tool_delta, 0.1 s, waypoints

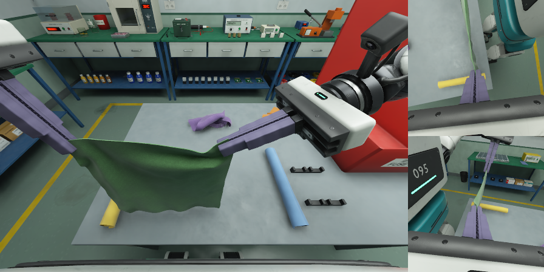R 39 191 147, -89 43 -14, -13 6 99, 2. L -238 186 147, 26 96 -14, -4 -13 -99, 2. Base. Head 0 48. Camera 1299, 0 74 67, 100 0 0

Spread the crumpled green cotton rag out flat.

R486498507500500500498 L496501515500501500498 B499500500 E497499
